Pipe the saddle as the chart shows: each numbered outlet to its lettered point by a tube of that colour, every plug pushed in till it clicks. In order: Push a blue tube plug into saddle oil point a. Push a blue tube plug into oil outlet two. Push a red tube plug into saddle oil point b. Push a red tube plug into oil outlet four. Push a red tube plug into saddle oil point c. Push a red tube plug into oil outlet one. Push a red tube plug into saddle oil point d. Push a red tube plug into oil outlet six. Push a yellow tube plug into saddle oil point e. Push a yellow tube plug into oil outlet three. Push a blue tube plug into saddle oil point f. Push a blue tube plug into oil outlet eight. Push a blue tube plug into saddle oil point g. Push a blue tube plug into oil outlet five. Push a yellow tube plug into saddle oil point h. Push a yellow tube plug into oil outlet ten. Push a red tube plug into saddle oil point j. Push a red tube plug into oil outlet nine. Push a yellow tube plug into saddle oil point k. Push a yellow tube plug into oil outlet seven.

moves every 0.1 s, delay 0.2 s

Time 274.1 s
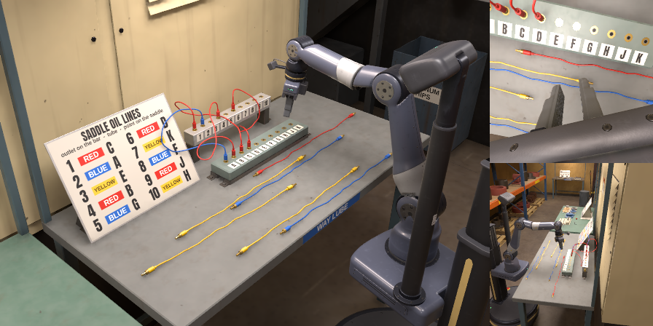C533 R543729672490599503519499598023e609673612

R544523473501475478500
R544524473503475478500
R543524474505475479500
R542525475507475479500
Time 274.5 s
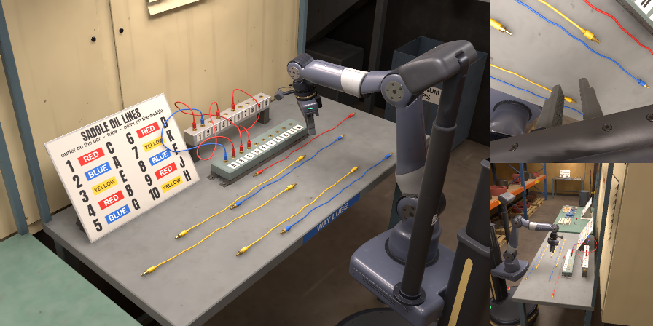C533 R562739660523597505480499598023e613670606

R542528476509475480500
R540530478511476482500
R533530485511478484500
R524528491510480487500
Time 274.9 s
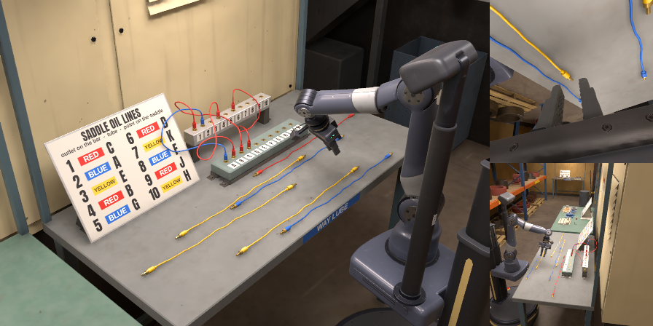C533 R580751650545584530445499584023e620668596

R514522497507487492500
R506514500503495497500
R502507501501499499500
hold
